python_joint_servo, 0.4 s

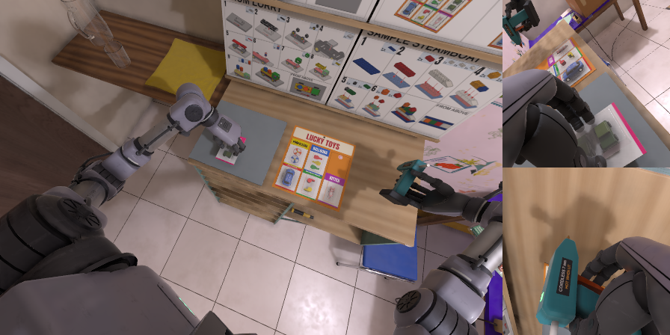R joints 51 11 48 58 -96 92, 667 -184 151, 8 100 -4, 6 -4 -100, 47, tips 14 27 124, 24 89 126, 5 90 125, -14 83 122, -36 84 109. L joints -1 40 117 72 -86 -50, 399 314 73, 0 0 -100, -30 95 0, 37, tips 15 -20 124, 23 -72 125, 5 -72 125, -12 -42 56, -28 -40 51. Torso joints 457. Base. Camera 202 37 744, 27 24 -93, 66 -75 0
right.servo_j([0.890, 0.191, 0.837, 1.014, -1.676, 1.614])
right.gripper.move(0.047)
right.move_thumb(0.014, 0.027, 0.124)
right.move_index(0.024, 0.089, 0.126)
right.move_middle(0.005, 0.090, 0.125)
right.move_ring(-0.014, 0.083, 0.122)
right.move_little(-0.036, 0.084, 0.109)
left.servo_j([-0.019, 0.695, 2.046, 1.262, -1.505, -0.870])
left.gripper.move(0.037)
left.move_thumb(0.015, -0.020, 0.124)
left.move_index(0.023, -0.072, 0.125)
left.move_middle(0.005, -0.072, 0.125)
left.move_ring(-0.012, -0.042, 0.056)
left.move_little(-0.028, -0.040, 0.051)
torso.move(0.457)
base.move(0.000, 0.000, 0.000)

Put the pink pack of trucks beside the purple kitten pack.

right.servo_j([0.908, 0.193, 0.811, 1.010, -1.674, 1.603])
right.move_thumb(0.015, 0.026, 0.124)
right.move_index(0.024, 0.087, 0.126)
right.move_middle(0.005, 0.088, 0.125)
right.move_ring(-0.014, 0.084, 0.122)
right.move_little(-0.036, 0.084, 0.110)
left.servo_j([-0.008, 0.678, 2.042, 1.251, -1.517, -0.872])
left.gripper.move(0.022)
left.move_thumb(0.016, -0.034, 0.121)
left.move_index(0.022, -0.065, 0.124)
left.move_middle(0.005, -0.063, 0.123)
left.move_ring(-0.012, -0.042, 0.057)
left.move_little(-0.027, -0.039, 0.052)
base.move(0.013, -0.013, 0.000)
